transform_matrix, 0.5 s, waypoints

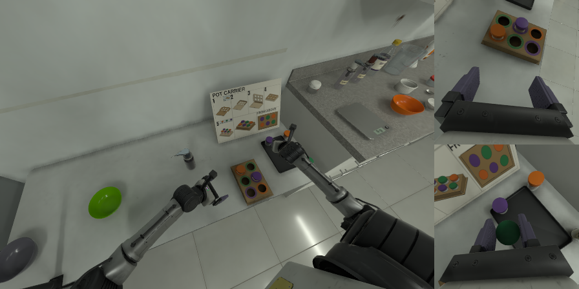R 361 -559 116, 51 -50 -70, -70 -72 0, 43. L 370 -166 110, -8 -76 -64, -99 10 0, 94. Base. Camera 215 -43 788, 42 -32 -85, -61 -79 0
right matrix: 0.499 -0.699 0.512 0.361 -0.489 -0.715 -0.499 -0.559 0.715 -0.001 -0.699 0.116; gripper: 0.043
left matrix: -0.062 -0.995 -0.080 0.370 -0.639 0.102 -0.762 -0.166 0.767 0.004 -0.642 0.110; gripper: 0.094
base: 0.000 0.000 0.000

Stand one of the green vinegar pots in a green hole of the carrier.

right matrix: 0.342 -0.870 0.354 0.372 -0.608 -0.493 -0.622 -0.409 0.716 -0.002 -0.698 0.111; gripper: 0.037
left matrix: -0.063 -0.995 -0.080 0.370 -0.640 0.102 -0.761 -0.164 0.766 0.004 -0.643 0.110
